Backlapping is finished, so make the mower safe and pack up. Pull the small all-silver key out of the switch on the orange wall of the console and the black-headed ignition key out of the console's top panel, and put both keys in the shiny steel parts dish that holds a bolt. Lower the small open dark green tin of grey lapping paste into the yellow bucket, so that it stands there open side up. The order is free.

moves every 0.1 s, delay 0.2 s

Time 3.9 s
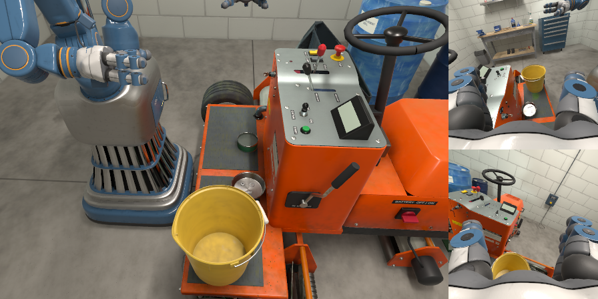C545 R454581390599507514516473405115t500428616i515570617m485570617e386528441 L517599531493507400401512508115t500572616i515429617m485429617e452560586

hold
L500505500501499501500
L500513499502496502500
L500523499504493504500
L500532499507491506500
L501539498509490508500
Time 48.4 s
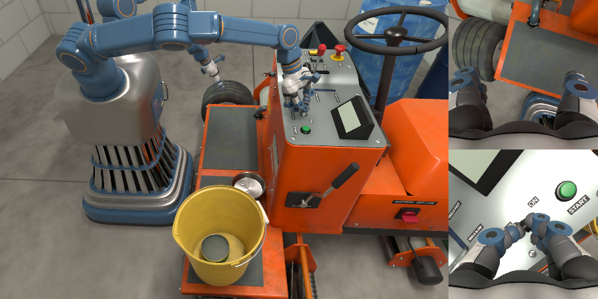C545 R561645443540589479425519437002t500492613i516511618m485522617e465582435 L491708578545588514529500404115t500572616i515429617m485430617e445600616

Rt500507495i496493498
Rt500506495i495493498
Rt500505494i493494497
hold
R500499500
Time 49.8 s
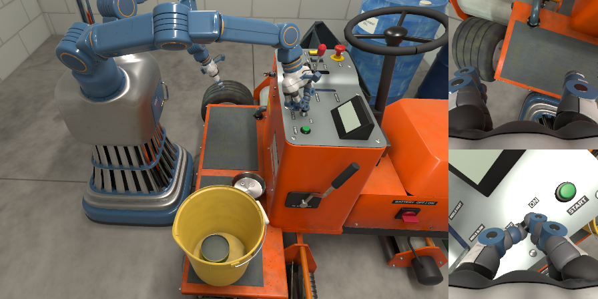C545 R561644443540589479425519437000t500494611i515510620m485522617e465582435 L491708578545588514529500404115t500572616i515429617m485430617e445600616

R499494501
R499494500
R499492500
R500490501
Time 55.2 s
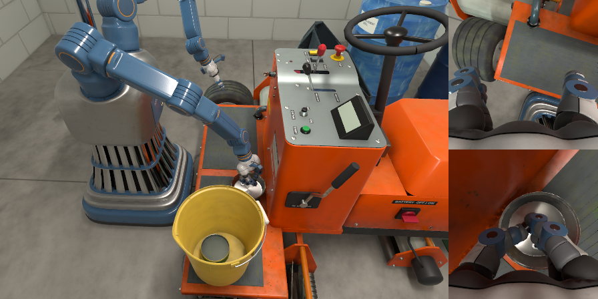C545 R530752452535591478422515439000t500496610i515511620m485522617e466643446 L491707578545588514529500404115t500572616i515429617m485430617e445600616

R500505500
hold
hold
Rt500498502i498495497
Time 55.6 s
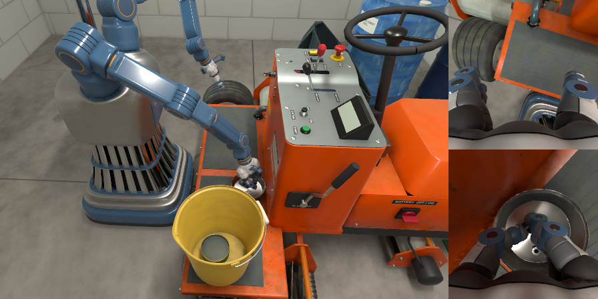C545 R530757451535591478422516439000t500496610i515511620m485522617e464648448 L491708578545588514529500404115t500572616i515429617m485430617e445600616

R499498500t500500501i499498499
R500491500t500499500i500501499
R500482501t500499499i499503498m500502500
R500471502500501499500t500498499i499505499m500503500
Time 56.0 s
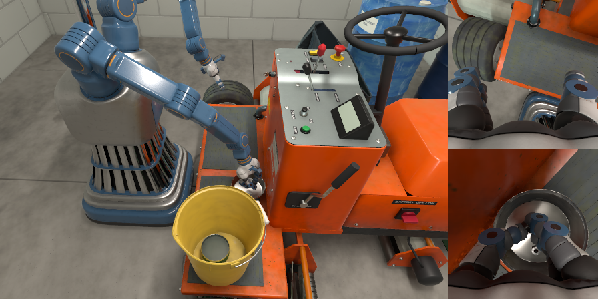C545 R530756451535591478422516439000t500495611i516511620m485522617e464648448 L491708578545588514529500404115t500572616i515429617m485430617e445600616

R498462505500501498500t500497500i499503498m500504500
R495457514501502494500t500491502i499508498m500506500e510456484
R491456522502503489500t500487504i500509499m500504500e506460484
R490457528503503486500t500487505i500507500m500501500e503468487
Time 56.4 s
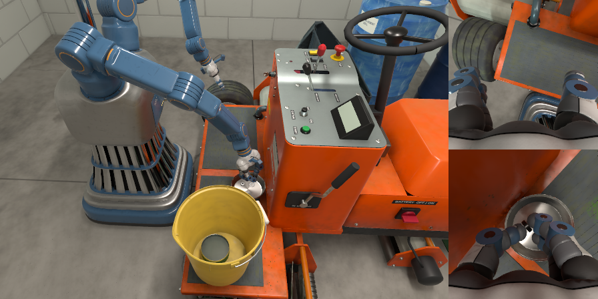C545 R530742453538590478422518440005t500493610i515515618m485525617e468634443 L491708578545588514529500404115t500572616i515429617m485430617e445600616

R490458532504503485500t500490504m500498500
R491458533504503484500m500497500
R491457532504504483500t500496502m500496500
R492457532504504483500m500496500
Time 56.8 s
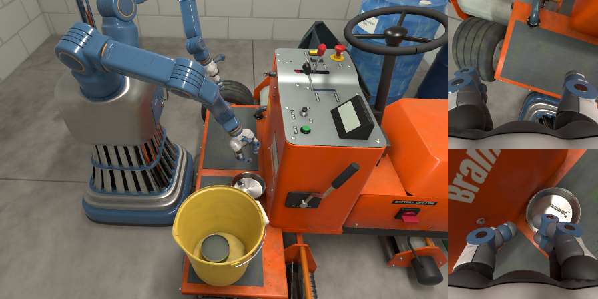C545 R525723466555581480425537445022t500479615i515522617m485527617e470619437 L491708578545588514529500404115t500572616i515429617m485430617e445600616

R493457532504504483500
R494457530504504483500t500499500
R494456530503504484500
R495456530503504484500
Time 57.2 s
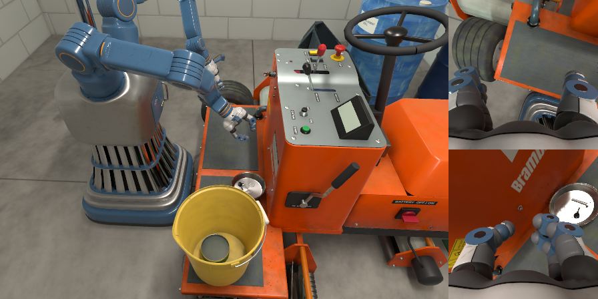C545 R522704480573566481434558452023t500477616i515522618m485523617e471613438 L491708578545588514529500404115t500572616i515429617m485430617e445600616

R496456530503504483500
R498456530503504483500
R500456531503504483500
R503457532504504483500
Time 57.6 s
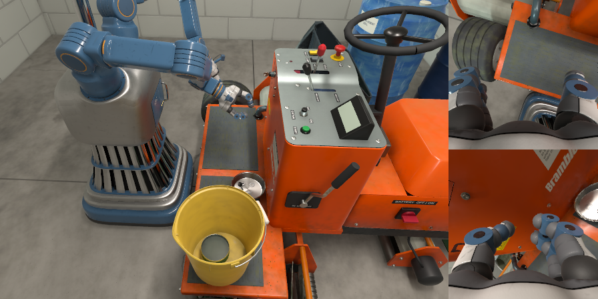C545 R520685493586547479448575458024t500476616i515522618m485523617e473609444 L491708578545588514529500404115t500572616i515429617m485430617e445600616

R504460531504503484500
R505464528503503486500
R506470523502503488500
R506479516501502491500
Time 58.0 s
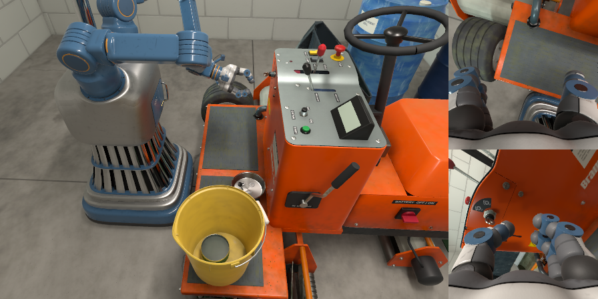C545 R521667506594527477466587465024t500476616i515522618m485523617e474607455 L491708578545588514529500404115t500572616i515429617m485430617e445600616

R504487510501501494500
R502493506
R501497503500500499500
hold
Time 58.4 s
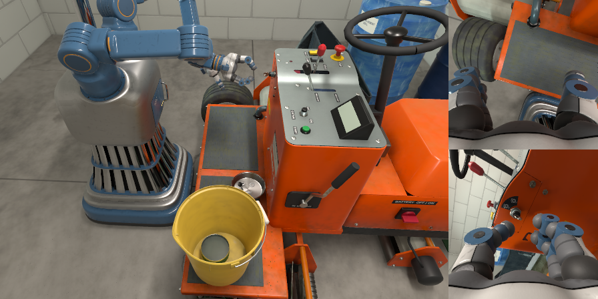C545 R524659512595516475476592468024t500476616i515522618m485523617e474605463 L491708578545588514529500404115t500572616i515429617m485430617e445600616

hold
hold
R506501500i500499500
R512502500t500504499i500496499m500497499
R517503500t500502500i500497500m500498500
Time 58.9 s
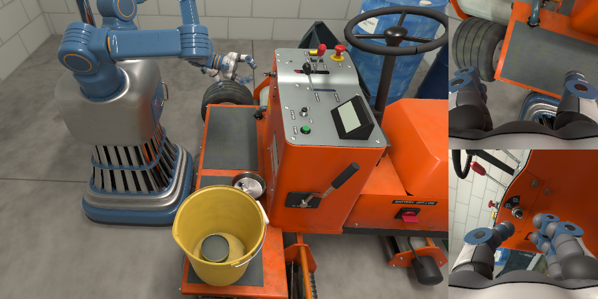C545 R524658513595516475476592467024t500476616i515522618m485523617e474605463 L491708578545588514529500404115t500572616i515429617m485430617e445600616

R520503500t500503499i500497499m500498499
R519502500t500506497i500495498m500494498
R515501500t500501500i500499500m500499500
R512501500t500503499i500497499m500498499
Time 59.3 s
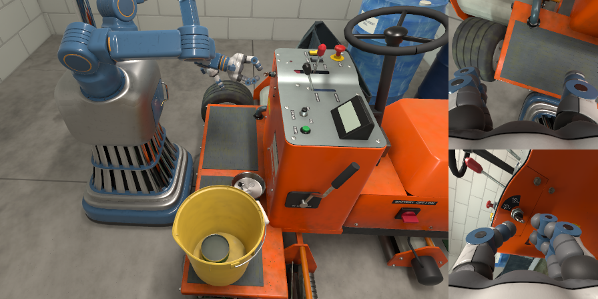C545 R531660513595516475476592467019t500478615i515520617m485521617e474606464 L491707578545588514529500404115t500572616i515429617m485430617e445600616

R510501499t500504498i500496498m500496498
R505501499t500498501i500502501m500501501
Rt500497502
R500500500t500496503
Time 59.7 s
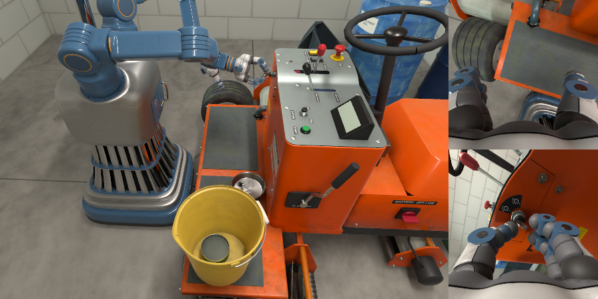C545 R537660513595516475476592467012t500482614i515516616m485518616e474607464 L491708578545588514529500404115t500572616i515429617m485430617e445600616

Rt500498501
Rt500506501i500493500
Rt500509499i500493500
Rt500510498
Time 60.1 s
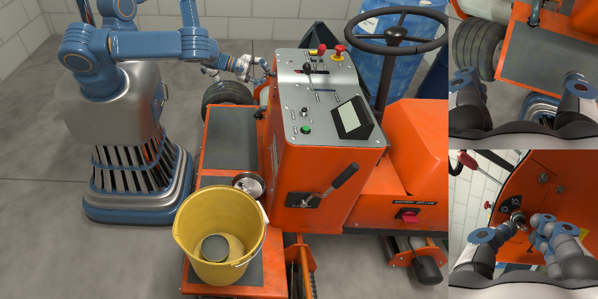C545 R538661513595516475476592467017t500479616i515519617m485519617e474607464 L491708578545588514529500404115t500572616i515429617m485430617e445600616

Rt500511496i500493499
Rt500511496i500493499
Rt500511495i500493499
Rt500511494i500493497
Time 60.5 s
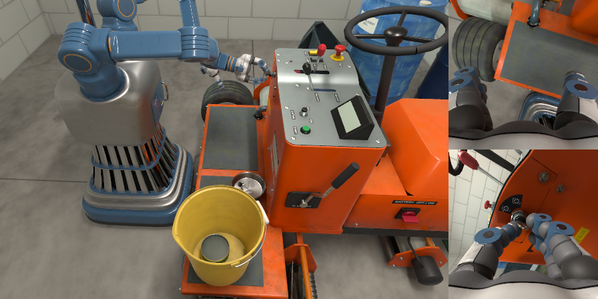C545 R537660513596515475477592467006t500487616i515513618m485519617e474607464 L491707578545588513529500404115t500572616i515429617m485430617e445600616

Ri500493497
Ri499492496
Ri499493497
Rt500509495i498495498
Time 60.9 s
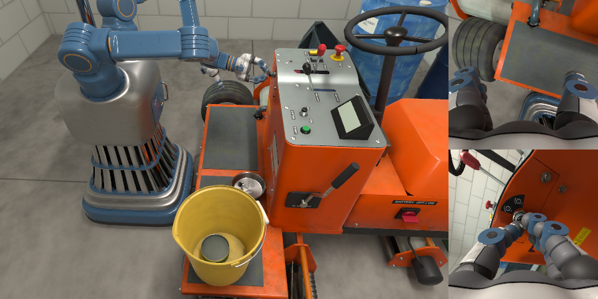C545 R538660513596515475477592467000t500490616i516507617m485519617e474607464 L491707578545588513529500404115t500572616i515429617m485430617e445600616

hold
Ri497497498
Ri497497498
R500501499
R499500500
R498500500
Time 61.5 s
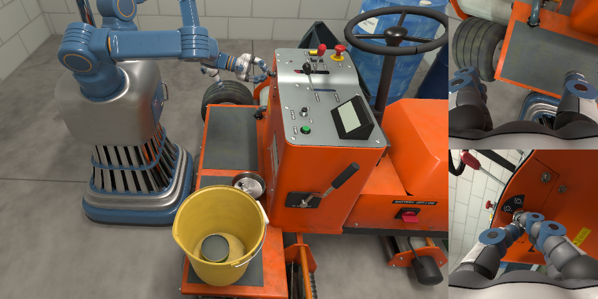C545 R537660513596515475477592467000t500490616i517505617m485519617e474607464 L490707578545588513529500404115t500572616i515429617m485430617e445600616

Rt500507495i497497498
R497501500
R496501500i496497498
R496501500
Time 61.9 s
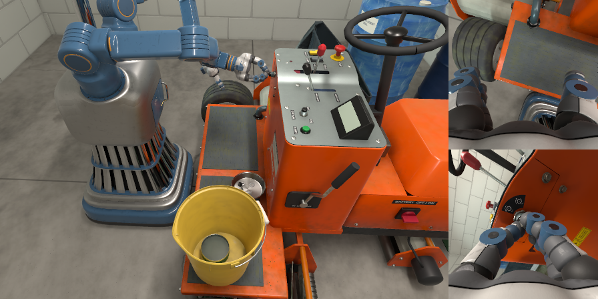C545 R537659513596515475477592467000t500492615i517506617m485519617e474607464 L491708578545588514529500404115t500572616i515429617m485430617e445600616

R496500500t501504497
R495500500
R495500500t501503498i496497498
R495500500t501502499
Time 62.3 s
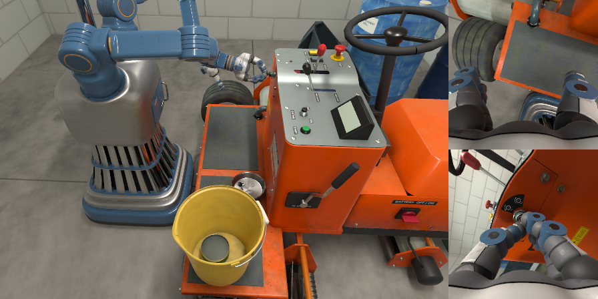C545 R536660513596515475477592467000t500494614i517506617m485519617e474607464 L491708578545588514529500404115t500572616i515429617m485430617e445600616

R494500500t501502499
R493499500t501502499i496498499
R492499500
R491499500t500503498i499499499
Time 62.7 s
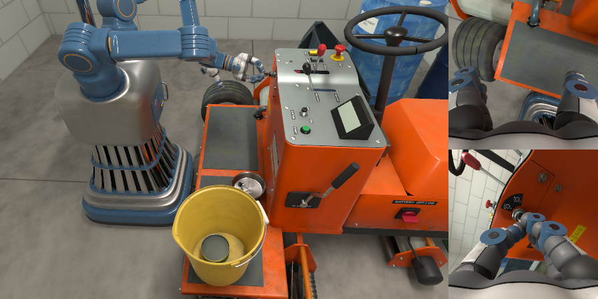C545 R534660514596516475476591467000t500494613i515505617m485519617e474607464 L491707578545588514529500404115t500572616i515429617m485430617e445600616

R490499500i499498499
R490500500t500502499
R490500500i498498499
R491500500
